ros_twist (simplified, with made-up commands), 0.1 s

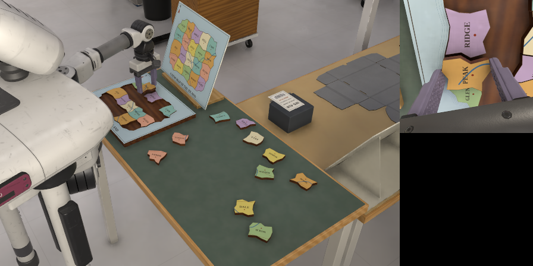R 797 338 45, 0 0 -100, -100 2 0, 61. Base. Camera -172 -760 973, 59 51 -62, 65 -76 -1

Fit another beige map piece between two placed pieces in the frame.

twist: {linear: {x: -0.001, y: 0.001, z: -0.013}, angular: {x: 0.00, y: 0.00, z: 0.00}}
gripper: {position: 0.051}
cmd_vel: {linear: {x: 0.000, y: 0.000}, angular: {z: 0.00}}
